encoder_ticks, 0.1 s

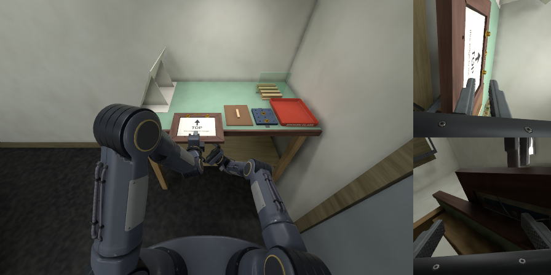R joints 7 103 -1 41 -74 -100 -36, 622 27 786, 23 77 59, 23 -63 74, 110. L joints -35 47 -14 118 31 -59 70, 583 52 920, 97 -1 -22, 22 0 97, 19. Torso joints 437. Base. Head 0 46. Camera 54 0 1452, 69 0 -72, 0 -100 0
2123,3224,2041,2512,1208,913,1640,110,1646,2586,1888,3387,2399,1377,2847,19,437,0,0,2048,2047,2570

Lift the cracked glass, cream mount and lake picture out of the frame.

2084,3281,2066,2409,1226,939,1688,110,1652,2595,1888,3377,2393,1379,2851,19,437,0,0,2048,2049,2570
